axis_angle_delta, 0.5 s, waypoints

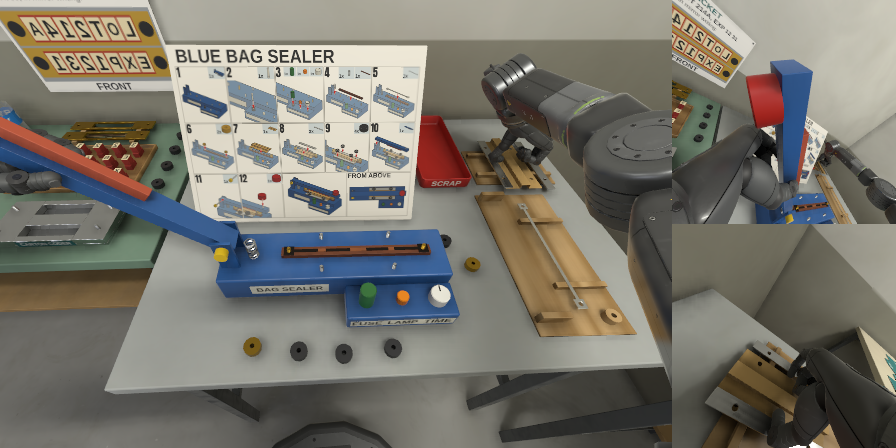R 682 -461 14, 1 -1 -100, -4 -100 1, 31, tips 16 15 107, 16 78 108, 6 44 74, -10 40 66, -21 39 60. L 432 269 243, -3 -99 -17, -100 3 0, 16, tips 15 -25 124, 15 -66 126, 6 -45 62, -10 -43 55, -22 -41 51. Base. Head -4 40. Camera 169 -5 444, 63 -5 -77, -7 -100 1

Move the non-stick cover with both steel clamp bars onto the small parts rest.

right position: 0.0 2.1 0.0; rotation: -0.32 -0.83 -0.45 0.8; gripper: 3.1; thumb: 0.0 0.0 0.0; index: 0.0 0.1 0.0; middle: 0.0 0.0 0.0; ring: 0.0 0.0 -0.1; little: 0.0 0.0 0.0
left position: 0.0 0.0 0.0; rotation: 0.78 0.53 -0.32 0.6; gripper: 0.1; thumb: 0.3 -1.5 -0.4; index: 0.2 1.6 -0.4; middle: 0.0 0.0 0.0; ring: 0.0 0.0 0.0; little: 0.1 0.1 0.1
base: 0.0 0.0 0.0
head: 0.3 -0.1
